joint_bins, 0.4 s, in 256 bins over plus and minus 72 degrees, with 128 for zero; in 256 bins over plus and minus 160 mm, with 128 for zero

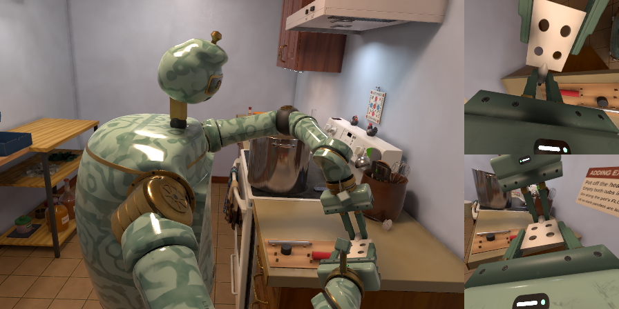R joints 53 58 -69 119 13 6 -157, 472 -81 189, 47 88 0, 80 -43 42, 63. L joints 109 14 -98 99 -126 87 -55, 501 -22 195, 40 -15 -90, -79 44 -43, 17. Torso joints 373. Base. Camera 170 -693 597, 1 95 -30, 100 0 6

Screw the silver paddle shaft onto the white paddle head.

128 128 128 128 128 128 128 124 128 128 128 128 128 128 128 83 128 128 128 128
